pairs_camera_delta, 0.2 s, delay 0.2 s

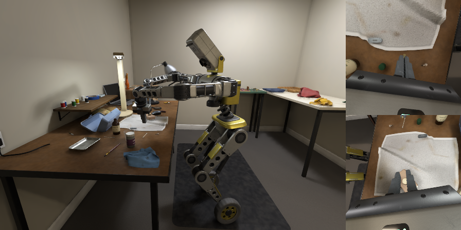R -200 -90 1356, 12 91 -39, -98 5 -18, 16. L -189 40 1097, 6 85 53, 97 8 -23, 2. Base. Camera 424, 0 -96 -28

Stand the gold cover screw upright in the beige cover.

R: position x=+1 y=+3 z=-1 rotation rx=-0.1 ry=+0.0 rz=+0.1 | L: position x=-1 y=-57 z=+97 rotation rx=+11.9 ry=-10.8 rz=-4.7 grip=-1 | base forward=+0 left=+0 turn_left=+0.0
